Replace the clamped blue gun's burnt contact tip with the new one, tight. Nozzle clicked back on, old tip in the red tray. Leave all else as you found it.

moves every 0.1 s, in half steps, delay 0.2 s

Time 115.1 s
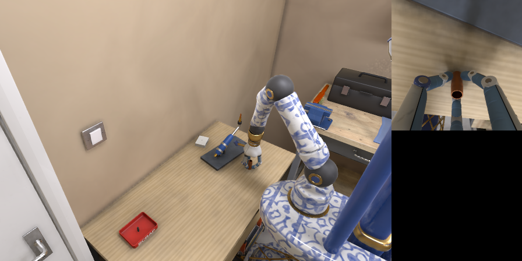C537 R575739495500600500585500553019t500483646i515508646m484509646e577606455

hold
R500498500
R500486500
R501470503
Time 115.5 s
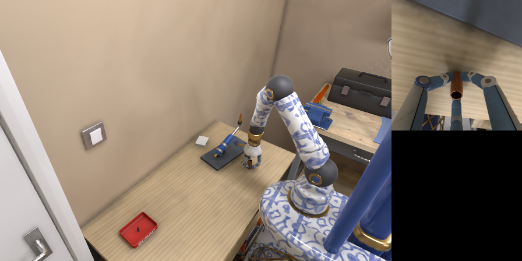C537 R575739495500600500585500553016t500485646i513508645m486508645e577606455

R497446512
R494426524
R489410535
R486406546
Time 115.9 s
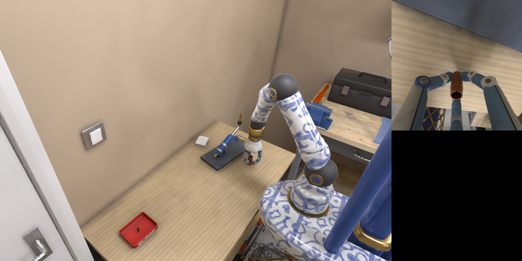C537 R575731497499600500585500553016t500485646i513508645m486508645e579603451

R486404553
R486404553
R486404553
R486406553
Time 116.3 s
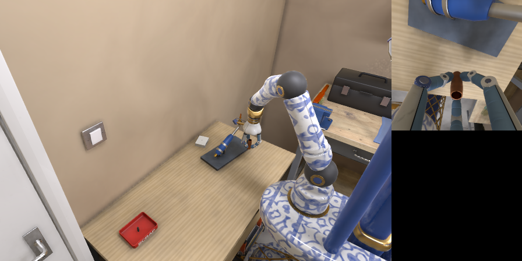C537 R572710507500600500585500553016t500485646i513508645m486508645e583598444

R486406553
R484406556
R483412565
R480426572
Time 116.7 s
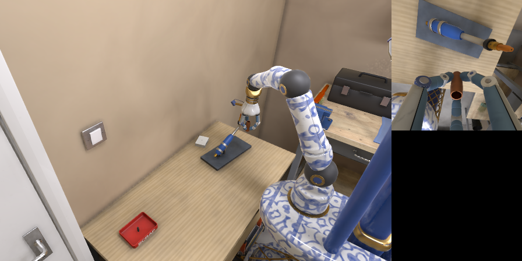C537 R569689518500600500585500553016t500485646i513508645m486508645e585597444

R477452577
R478480576
R485504555
R494516530
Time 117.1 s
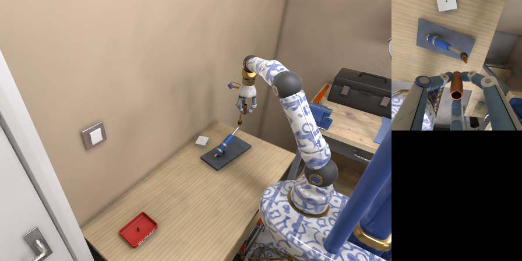C537 R565675533500600500585500553016t500485646i513508645m486508645e582602453

R498514510
hold
hold
hold
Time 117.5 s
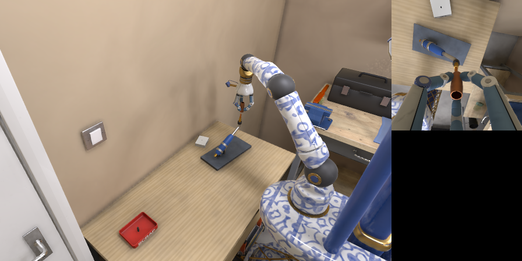C537 R564678539500600500585500553016t500485646i513508645m486508645e580608460

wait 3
R498512499499500502500i482488489m520490489
R498528499498500504500
R500544500
R500554500
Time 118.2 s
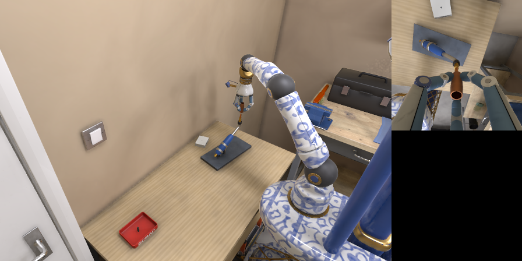C537 R563679539499600500585501553016t500485646i513508645m486508645e580608460

R500546500
R500532500
R501516498
R500506500
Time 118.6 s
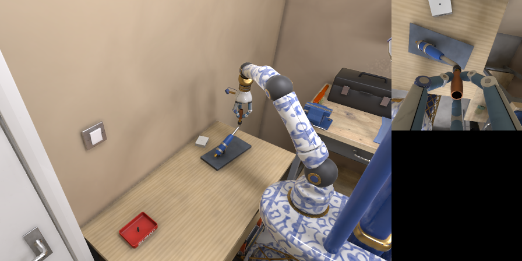C537 R563689539498600499585502553016t500485646i514507646m486508646e579610461

hold
hold
R500506500t500519490i477486485m523488485
R500510500t500527483i468481474m532482474
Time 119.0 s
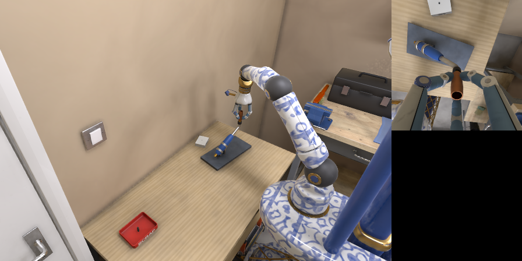C537 R563691539498600499585502553015t500485646i514507646m486508646e579610462

R500514500t500528481i467481472m533482472
R500514500m534482472
R500516500
R500520500
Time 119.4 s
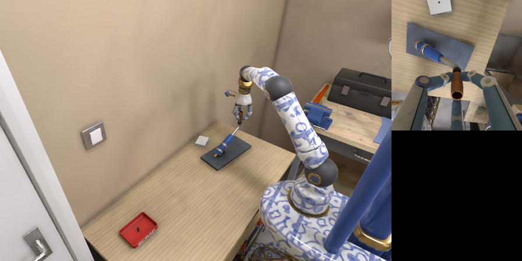C537 R563692539498600499585502553014t500486645i513507645m486508645e578610462

R500522500
R500524500t500526483i466480471m533480472
hold
hold
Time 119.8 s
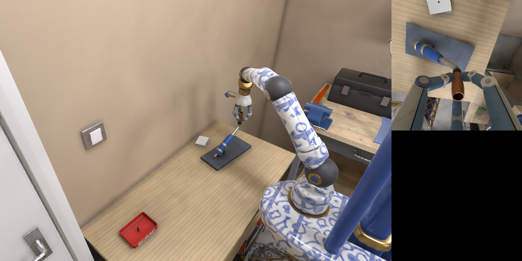C537 R563693539498600500585502553014t500487644i513508645m487508645e578611462

R499508502
R500500500
R500496500
R500494500
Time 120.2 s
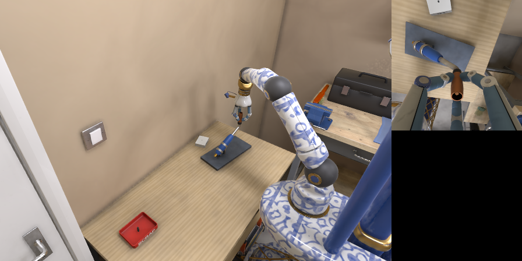C537 R563693539498600500585502553014t500486645i513508645m486508645e578611462

hold
R500494500
hold
hold
R500498500
hold
hold
hold
R500500500
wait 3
R500496500t500520489i475485482m525486482
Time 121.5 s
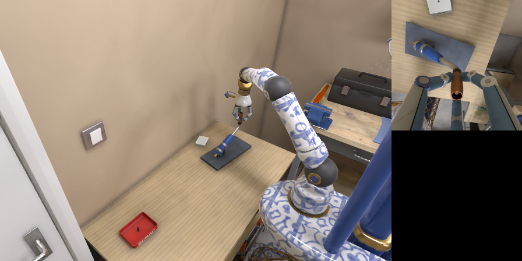C537 R563693539498600499585502553014t500486645i513508645m486508645e578610462

R500494500t500506497i492495496m508495496
Rt500499500i501500500m499500500
Ri501500500
R500498500499498502500t500499499i501501499m499501499
Rt500498499i501501499m499501499
Rt500493500i506503500m496503500
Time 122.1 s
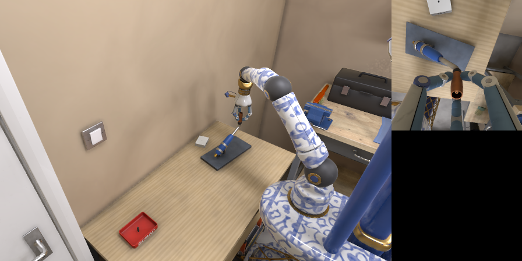C537 R563693539498600499585502553019t500483646i515509646m484509646e578610462

R500496500t500487501i511506501m489507501
R500486500t500483501i515508501m486509501
R500472500501502498500t500482501i516509501m484509501
R500448500t500485500i514508500m487507500
